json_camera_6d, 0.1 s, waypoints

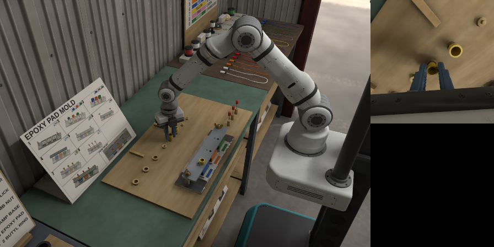R -64 50 1448, 1 78 62, 91 -27 33, 20. Base. Camera 986, 0 -78 -63
{"arm": {"position": [-0.064, 0.050, 1.448], "rotation": [-0.423, -0.560, 0.713, 0.906, -0.270, 0.326], "gripper": 0.020}, "base": [0.000, 0.000, 0.000]}

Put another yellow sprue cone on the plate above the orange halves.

{"arm": {"position": [-0.064, 0.038, 1.437], "rotation": [-0.423, -0.560, 0.712, 0.906, -0.269, 0.327], "gripper": 0.015}, "base": [-0.001, 0.000, 0.000]}
